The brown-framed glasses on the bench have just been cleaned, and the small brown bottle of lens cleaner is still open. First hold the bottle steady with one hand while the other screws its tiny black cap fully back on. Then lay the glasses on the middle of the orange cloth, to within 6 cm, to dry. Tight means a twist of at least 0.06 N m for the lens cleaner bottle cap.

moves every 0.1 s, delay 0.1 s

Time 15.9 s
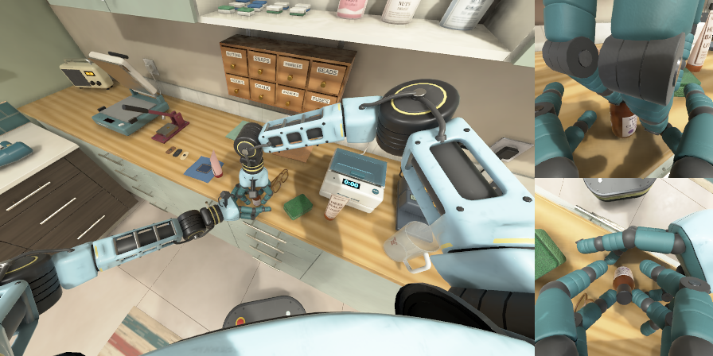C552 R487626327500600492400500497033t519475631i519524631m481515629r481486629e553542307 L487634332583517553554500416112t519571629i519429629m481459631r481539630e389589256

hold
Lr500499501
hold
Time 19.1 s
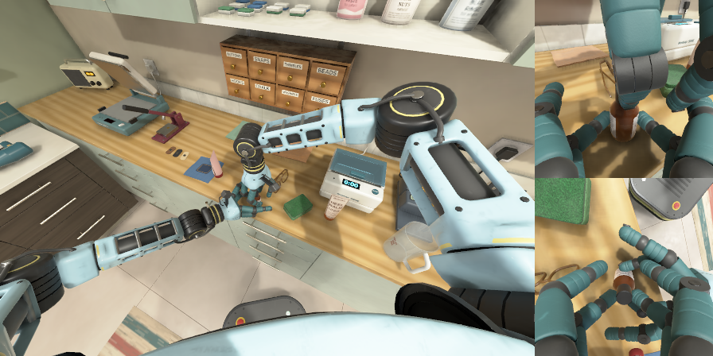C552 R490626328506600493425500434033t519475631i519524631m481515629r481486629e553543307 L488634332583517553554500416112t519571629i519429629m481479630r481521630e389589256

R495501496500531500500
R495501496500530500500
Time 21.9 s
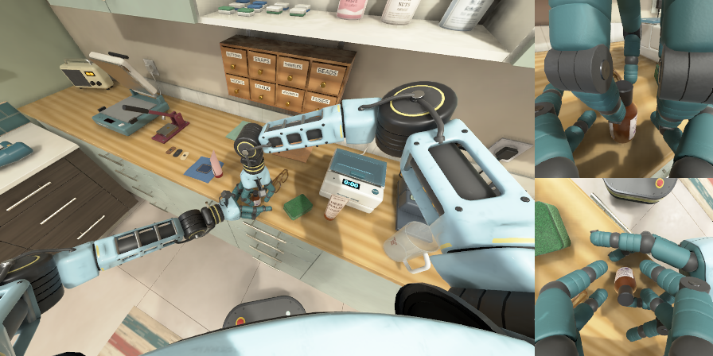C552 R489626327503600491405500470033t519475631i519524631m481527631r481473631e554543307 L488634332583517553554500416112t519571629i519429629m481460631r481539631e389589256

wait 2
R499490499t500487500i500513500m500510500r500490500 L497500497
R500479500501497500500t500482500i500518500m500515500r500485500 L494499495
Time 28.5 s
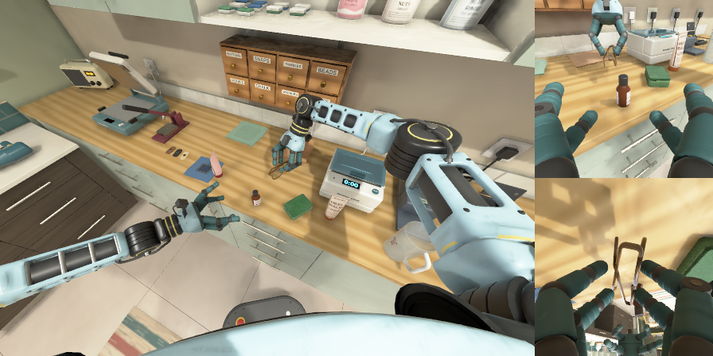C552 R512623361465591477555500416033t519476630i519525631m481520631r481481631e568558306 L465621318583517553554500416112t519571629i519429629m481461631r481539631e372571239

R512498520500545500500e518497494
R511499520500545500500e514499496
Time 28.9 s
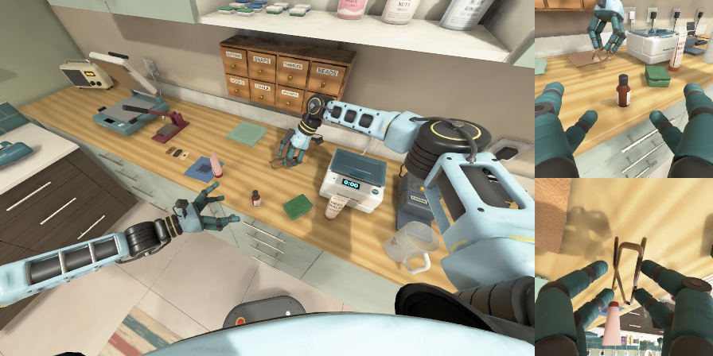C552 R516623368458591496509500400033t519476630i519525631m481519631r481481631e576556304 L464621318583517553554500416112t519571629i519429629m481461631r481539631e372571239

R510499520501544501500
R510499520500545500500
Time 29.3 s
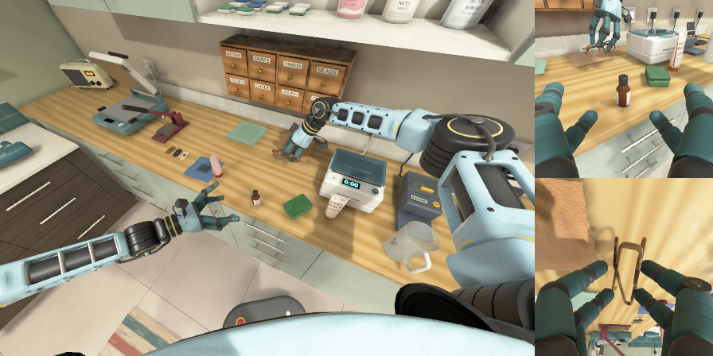C552 R519622376461591516462500407033t519476630i519525631m481519631r481481631e580553302 L464621318583517553554500416112t519571629i519429629m481461631r481539631e372571239

R508499520500545501500
R508499521501545500500
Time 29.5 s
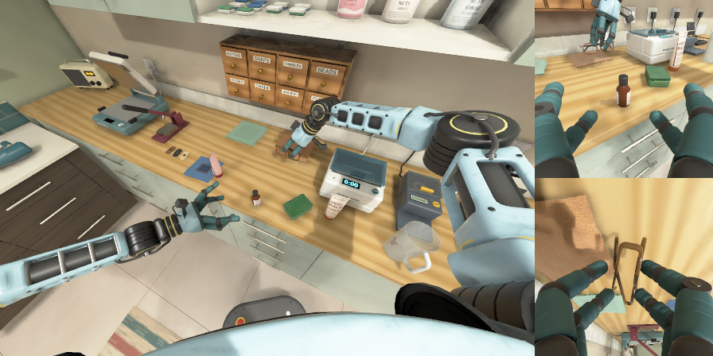C552 R521622380466591525441500419033t519476630i519525631m481519631r481481631e579551302 L464621318583517553554500416112t519571629i519429629m481461631r481539631e372571239

R509500521501545500500
R508500521501545500500
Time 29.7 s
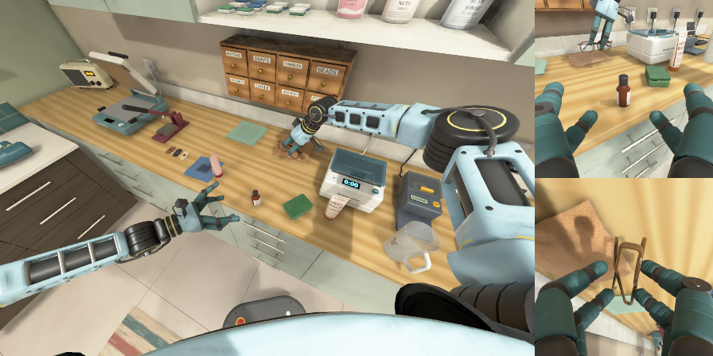C552 R523622384473591532423500436033t519476630i519525631m481519631r481481631e578549303 L464621318583517553554500416112t519571629i519429629m481461631r481539631e372571239

R508502522501544500500
R507504521501542500500
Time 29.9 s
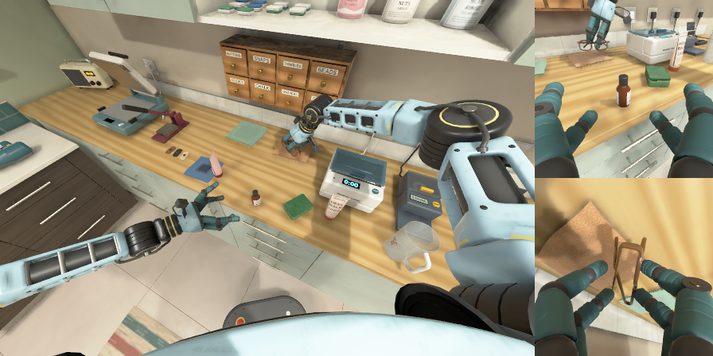C552 R524623388482591538410500456033t519476630i519525631m481519631r481481631e574548304 L464621318583517553554500416112t519571629i519429629m481461631r481539631e372571239

R507508520500538500500
R505513516500528500500
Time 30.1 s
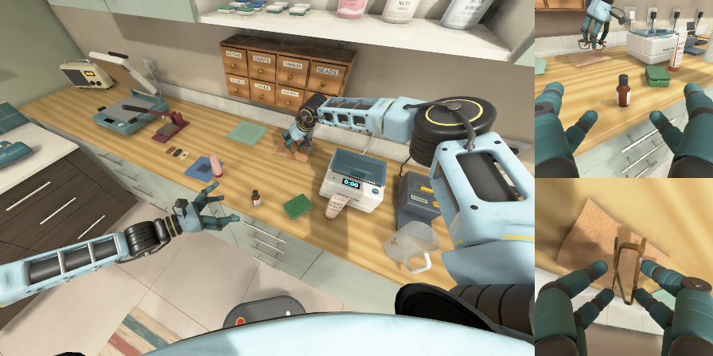C552 R526623392491591541402500478033t519476630i519525631m481519631r481481631e569548306 L464621318583517553554500416112t519571629i519429629m481461631r481539631e372571239

R503516511
R501514505
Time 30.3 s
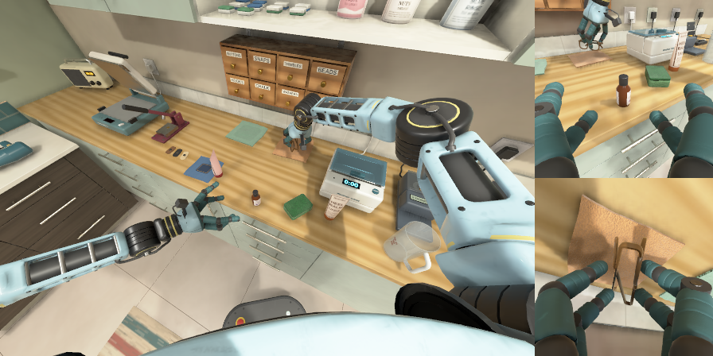C552 R527625396499591542400500496033t519476630i519525631m481519631r481481631e564549307 L465621318583517553554500416112t519571629i519429629m481461631r481539631e372571239

hold
R500502497501501500500
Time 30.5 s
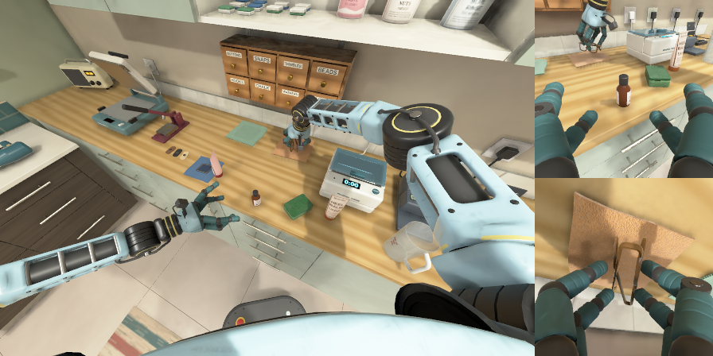C552 R528627397501591542400500502033t519476630i519525631m481519631r481481631e560552307 L465621317583517553554500416112t519571629i519429629m481461631r481539631e372571239

hold
hold
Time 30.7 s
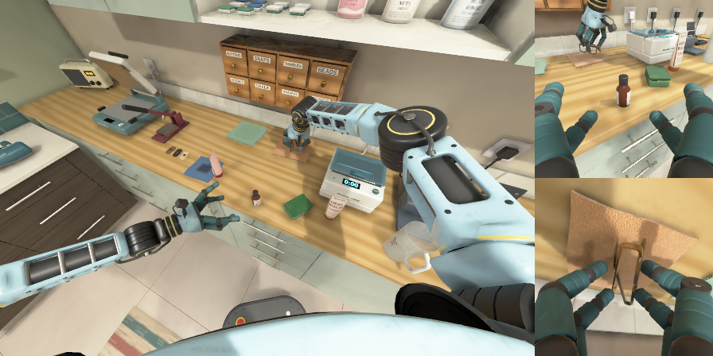C552 R528628398501591542400500503033t519476630i519525631m481519631r481481631e560553307 L465621317583517553554500416112t519571629i519429629m481461631r481539631e372571239

hold
R499505499
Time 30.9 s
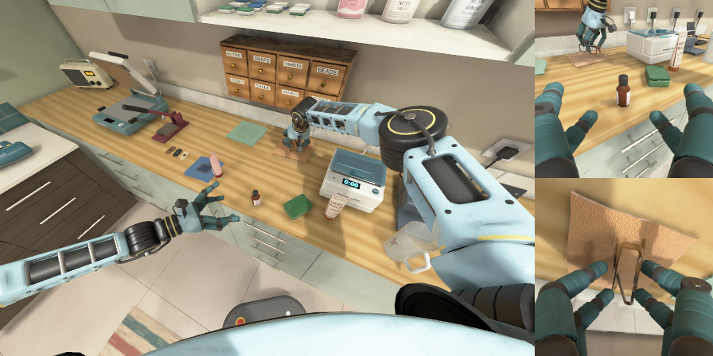C552 R528628398501591542400500503033t519476630i519525631m481519631r481481631e560553307 L465621318583517553554500416112t519571629i519429629m481461631r481539631e372571239

R499511502
R499515503
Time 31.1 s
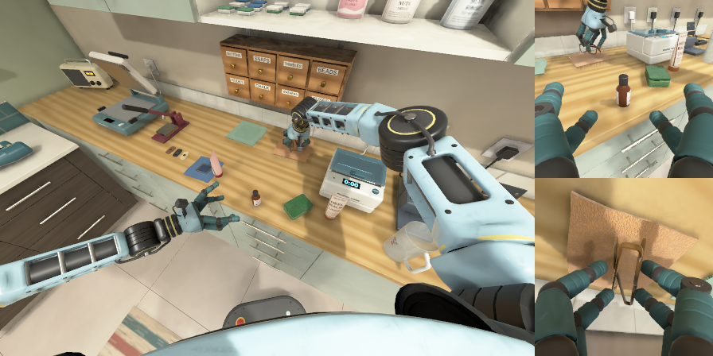C552 R528628398501591542400500503033t519476630i519525631m481519631r481481631e560553307 L465621318583517553554500416112t519571629i519429629m481461631r481539631e372571239

R500516502
R500515498m500486495r500515494
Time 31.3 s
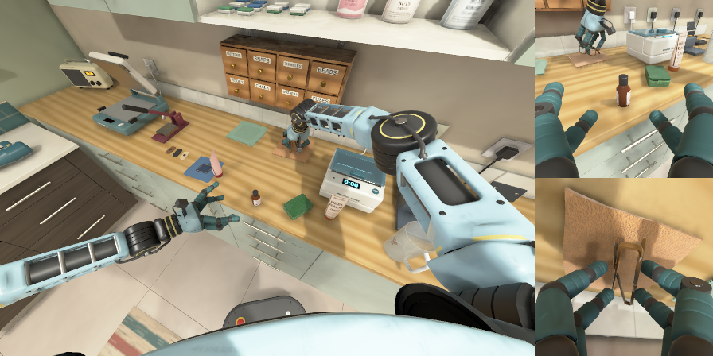C552 R528631400501591542400500503033t519476630i519525631m481519631r481481631e557556308 L465621318583517553554500416112t519571629i519429629m481461631r481539631e372571239

R500512495
hold
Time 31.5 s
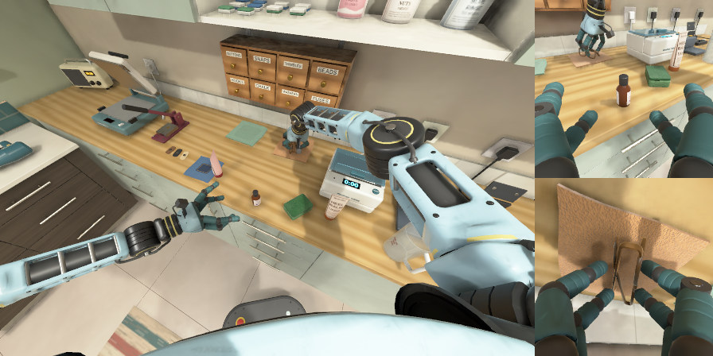C552 R528634400501591542400500503033t519476630i519525631m481520631r481481631e554559307 L465621318583517553554500416112t519571629i519429629m481461631r481539631e372571239

R500503494
R500500494
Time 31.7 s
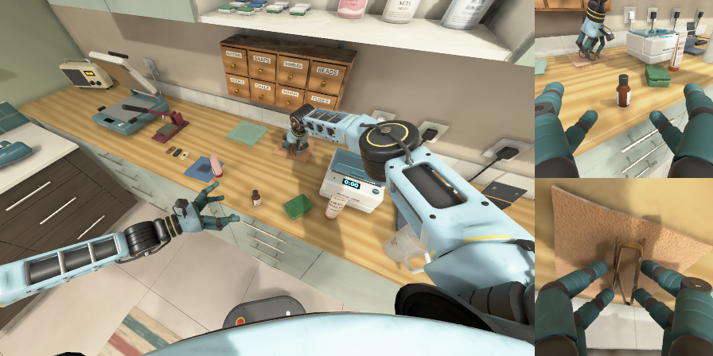C552 R528635401501591542400500503033t519476631i519525631m481519631r481481631e554560307 L465621318583517553554500416112t519571629i519429629m481461631r481539631e372571239

hold
hold
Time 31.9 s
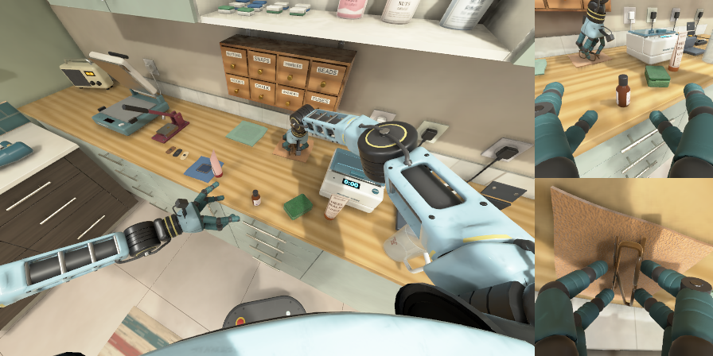C552 R528636401501590543400500503033t519476631i519525631m481519631r481480631e553560308 L465621318583517553554500416112t519571629i519429629m481461631r481539631e372571239

hold
Rt500505499i500492498m500490497r500511496
Rt500502500i500497500m500497499r500504499
Rt500499500i500501500m500501500r500499500
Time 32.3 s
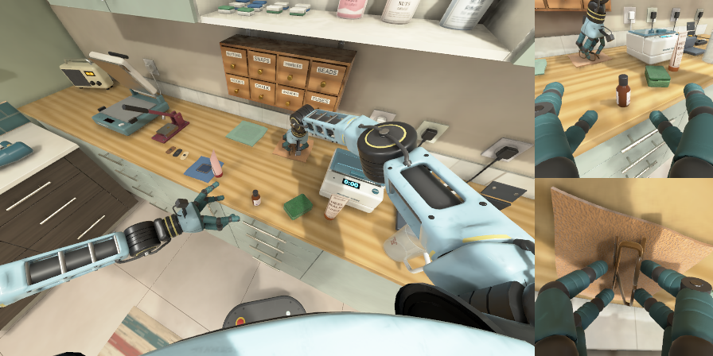C552 R528636401501590543400500503033t519475631i519525631m481519631r481480631e553560308 L465621318583517553554500416112t519571629i519429629m481461631r481539631e372571239

Rt500497500i500503500m500503500r500497500
Rt500495500i500505500m500505500r500495500
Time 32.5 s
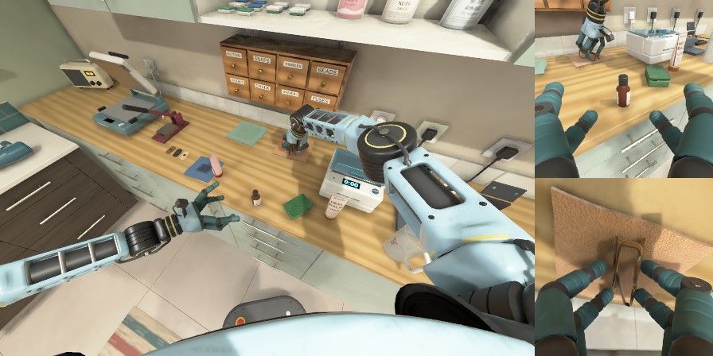C552 R528636401501590543400500503035t519474631i519525631m481520631r481480631e553560308 L465621318583517553554500416112t519571629i519429629m481461631r481539631e372571239

Rt500484500i500517500m500520500r500480500
Rt500486500i500513500m500518500r500482500
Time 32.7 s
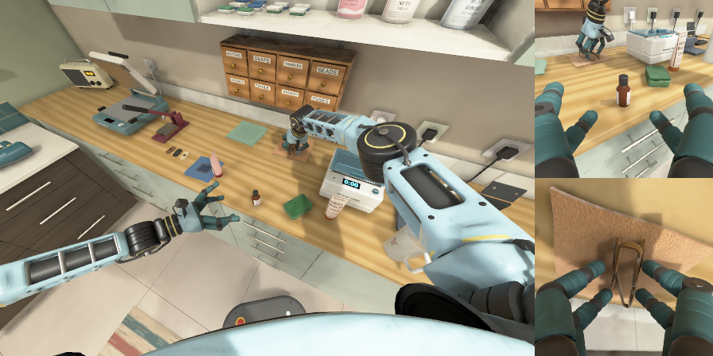C552 R528636401501591542400500503039t519472631i519527631m481522631r481478631e553560307 L465621318583517553554500416112t519571629i519429629m481461631r481539631e372571239

Rt500492500i500509500m500514500r500486500
hold
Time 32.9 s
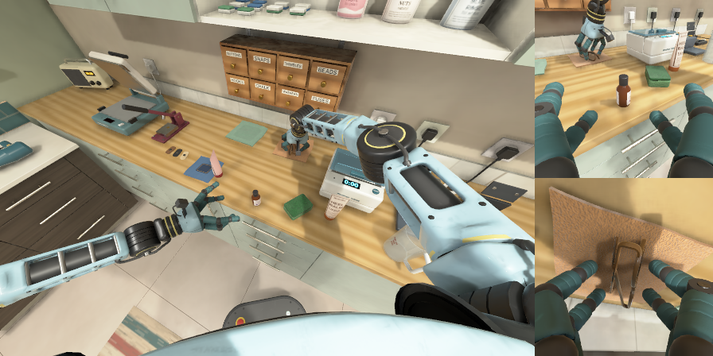C552 R528636401501591542400500503059t519462631i519537631m481533631r481466631e553560307 L465621318583517553554500416112t519571629i519429629m481461631r481539631e372571239

Rr500498500
hold
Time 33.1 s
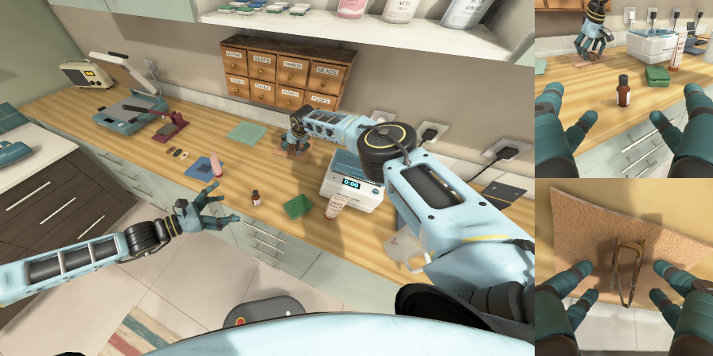C552 R528636401501591542400500503063t519460631i519539631m481539631r481461631e553560307 L465621318583517553554500416112t519571629i519429629m481461631r481539631e372571239

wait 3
R500496493
R499488490
R499478485
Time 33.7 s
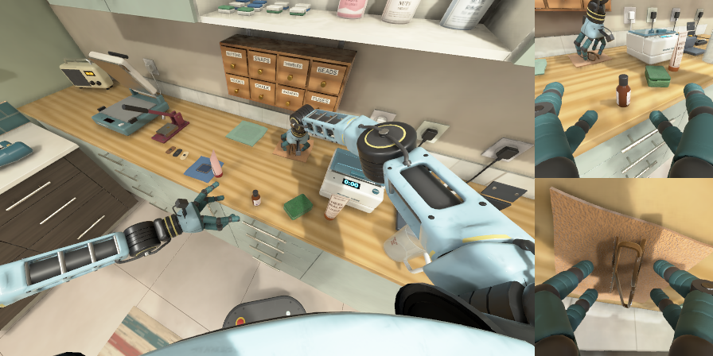C552 R528636401501591542400500503063t519460631i519539631m481539631r481461631e553560307 L465621318583517553554500416112t519571629i519429629m481461631r481539631e372571239

R500467479e523472501
R500460472
